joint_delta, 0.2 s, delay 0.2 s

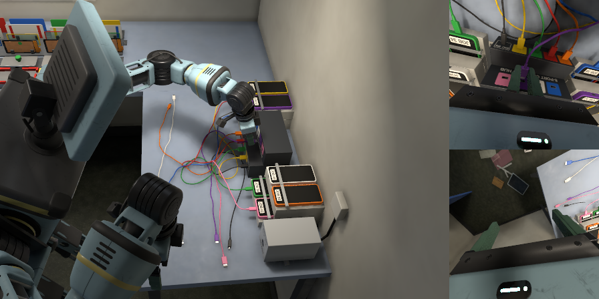R joints 148 48 -83 103 -60 114 -118, 420 -248 382, 0 0 -100, 0 100 0, 110. L joints 107 52 -76 86 73 -85 44, 617 363 115, 25 5 -97, -19 98 0, 15. Torso joints 406. Base. Camera 523 -656 1184, 1 67 -74, 100 7 7

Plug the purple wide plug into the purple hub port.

L496495504490497500496485 B500500500
